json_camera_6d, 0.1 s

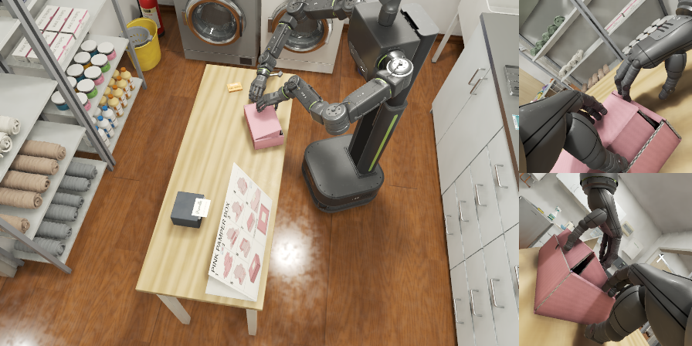R -5 -349 1838, -19 91 37, -23 33 -92, 50, tips 13 8 105, 18 70 105, 4 71 105, -10 71 102, -23 73 92. L 36 -301 1771, -16 52 84, 99 8 14, 64, tips 12 -2 105, 17 -79 105, 3 -79 105, -11 -79 102, -23 -79 90. Base. Camera 1448, 1 -52 -86
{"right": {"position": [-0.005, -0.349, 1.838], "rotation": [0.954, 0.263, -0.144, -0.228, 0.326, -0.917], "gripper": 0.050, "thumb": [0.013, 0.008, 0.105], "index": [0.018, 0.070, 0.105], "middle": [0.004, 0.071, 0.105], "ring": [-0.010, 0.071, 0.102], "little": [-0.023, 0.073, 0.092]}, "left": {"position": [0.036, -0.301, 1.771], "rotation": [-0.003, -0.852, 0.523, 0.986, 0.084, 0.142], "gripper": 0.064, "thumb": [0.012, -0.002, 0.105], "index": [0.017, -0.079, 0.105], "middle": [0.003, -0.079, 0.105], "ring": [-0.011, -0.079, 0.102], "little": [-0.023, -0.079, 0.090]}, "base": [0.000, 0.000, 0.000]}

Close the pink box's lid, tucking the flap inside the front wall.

{"right": {"position": [-0.005, -0.343, 1.849], "rotation": [0.954, 0.259, -0.151, -0.239, 0.357, -0.903], "gripper": 0.035, "thumb": [0.013, 0.008, 0.105], "index": [0.018, 0.071, 0.105], "middle": [0.004, 0.046, 0.100], "ring": [-0.010, 0.072, 0.102], "little": [-0.023, 0.073, 0.092]}, "left": {"position": [0.034, -0.299, 1.772], "rotation": [-0.003, -0.853, 0.522, 0.985, 0.087, 0.146], "gripper": 0.050, "thumb": [0.012, -0.010, 0.105], "index": [0.017, -0.078, 0.105], "middle": [0.004, -0.078, 0.106], "ring": [-0.011, -0.079, 0.102], "little": [-0.024, -0.080, 0.090]}, "base": [0.000, 0.000, 0.000]}
